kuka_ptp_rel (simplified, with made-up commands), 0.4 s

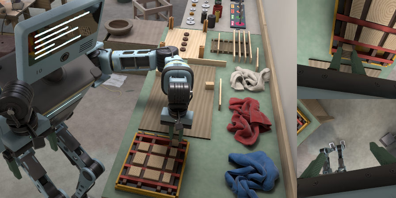R joints 22 137 43 106 139 -94 42, 414 -278 272, 0 0 -100, 0 -100 0, 110. L joints 134 34 -85 88 96 -99 -12, 578 180 84, 1 0 -100, -92 -38 -1, 23. Torso joints 258. Base. Camera 999 -546 930, -47 62 -62, 80 60 -1

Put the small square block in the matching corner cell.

R: PTP_REL {A1 -0.09, A2 0.09, A3 0.01, A4 -0.08, A5 0.01, A6 0.02, A7 -0.03}
L: PTP_REL {A1 -2.40, A2 0.50, A3 -0.58, A4 1.09, A5 -1.82, A6 2.00, A7 0.26}
L: GRIP(0.4)
